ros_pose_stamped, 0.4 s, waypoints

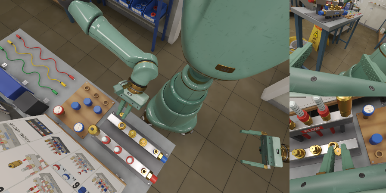R 351 -305 121, 62 -24 -75, -36 -93 0, 15. L 327 215 54, 7 -97 -21, -99 -8 6, 110. Base. Camera 485 -210 673, -38 -5 -92, -26 96 6
right_pose: {position: {x: 0.3511, y: -0.3053, z: 0.1209}, orientation: {x: 0.919, y: -0.172, z: 0.350, w: 0.067}}
right_gripper: {position: 0.0154}
left_pose: {position: {x: 0.3268, y: 0.2148, z: 0.0540}, orientation: {x: 0.586, y: -0.514, z: 0.444, w: 0.442}}
left_gripper: {position: 0.1100}
base: {forward: 0.0000, left: 0.0000, turn_left: 0.000}

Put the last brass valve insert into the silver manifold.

right_pose: {position: {x: 0.3583, y: -0.2888, z: 0.1239}, orientation: {x: 0.919, y: -0.173, z: 0.350, w: 0.061}}
right_gripper: {position: 0.0001}
left_pose: {position: {x: 0.3264, y: 0.2146, z: 0.0542}, orientation: {x: 0.586, y: -0.514, z: 0.444, w: 0.442}}
base: {forward: 0.0003, left: 0.0004, turn_left: 0.000}
